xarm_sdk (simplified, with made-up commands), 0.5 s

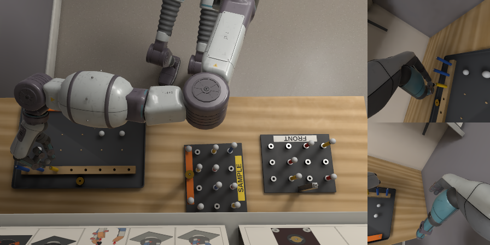R 734 -474 317, 0 0 -100, 98 -20 0, 119, tips 21 -14 152, 30 130 154, 6 130 155. L 815 -213 122, 26 34 -90, -90 43 -9, 3, tips 21 -41 153, 24 -73 155, 9 -54 81. Camera 854 236 1154, -26 -7 -96, -29 96 0
right.set_servo_cartesian([733.7, -473.6, 316.6, 179.8, 0.1, 78.4])
right.set_gripper_position(850)
right.move_thumb(21.3, -13.6, 151.9)
right.move_index(29.9, 129.6, 153.6)
right.move_middle(5.7, 130.3, 154.5)
left.set_servo_cartesian([815.5, -212.7, 122.2, -174.2, 24.8, -113.3])
left.set_gripper_position(21)
left.move_thumb(21.3, -40.6, 152.9)
left.move_index(24.0, -73.4, 154.8)
left.move_middle(8.7, -54.4, 80.7)

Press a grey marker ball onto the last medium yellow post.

right.set_servo_cartesian([734.6, -473.9, 316.3, 179.8, 0.0, 78.4])
left.set_servo_cartesian([829.4, -209.7, 113.2, -173.9, 24.9, -113.3])
left.set_gripper_position(0)
left.move_thumb(22.6, -49.6, 150.3)
left.move_index(25.8, -63.7, 151.9)
left.move_middle(8.7, -55.5, 79.4)
